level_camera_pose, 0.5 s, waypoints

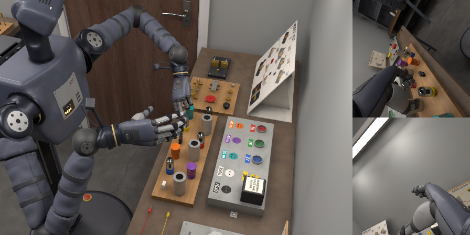R -30 687 781, 62 14 77, 77 -29 -57, 96, tips 15 -12 123, 21 106 124, 4 106 125, -13 107 122, -28 104 102. L 34 999 1146, 34 94 -9, 25 0 97, 40, tips 15 -19 125, 24 -74 126, 6 -75 125, -10 -40 66, -21 -39 60. Base. Camera 1072, 0 67 74, 100 0 0
R493672445562514577577471443096t500500500i500500500m500500500r500500500l500500500 L508750537534594491525500597040t500500500i500500500m500500500r500500500l500500500 B500500500

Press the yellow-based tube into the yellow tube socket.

L509763537534594492523500597024t500492500i500511500m500509500r500500499
